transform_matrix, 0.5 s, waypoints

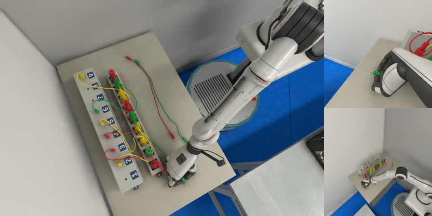R 729 394 -2, -1 45 -89, 100 5 1, 7, tips 25 46 154, 25 87 157, 9 62 105, -14 57 93, -30 56 84. Base. Camera 849 273 891, -20 -25 -95, -89 45 7
matrix: -0.048 0.999 -0.008 0.729 0.890 0.046 0.454 0.394 0.454 0.015 -0.891 -0.002; gripper: 0.007; thumb: 0.025 0.046 0.154; index: 0.025 0.087 0.157; middle: 0.009 0.062 0.105; ring: -0.014 0.057 0.093; little: -0.030 0.056 0.084
base: 0.000 0.000 0.000

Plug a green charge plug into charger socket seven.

matrix: -0.048 0.999 -0.007 0.729 0.890 0.046 0.454 0.394 0.454 0.015 -0.891 -0.002; gripper: 0.000; thumb: 0.024 0.052 0.154; index: 0.026 0.078 0.157; middle: 0.008 0.062 0.105; ring: -0.014 0.058 0.093
